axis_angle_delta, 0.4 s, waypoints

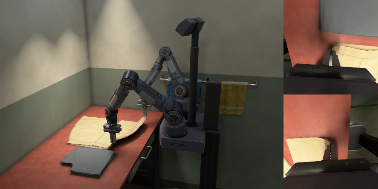R 364 -229 911, 0 0 -100, -100 0 0, 2. L 471 204 882, 0 0 -100, 100 -1 0, 8. Base. Camera -191 1757 1768, 27 -91 -32, -96 -28 -2

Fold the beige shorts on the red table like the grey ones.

right position: 3.6 -0.1 5.0; gripper: 0.1
left position: 1.5 0.0 2.8; rotation: 0.52 0.54 0.66 0.2; gripper: 0.4
base: 0.0 0.0 0.0
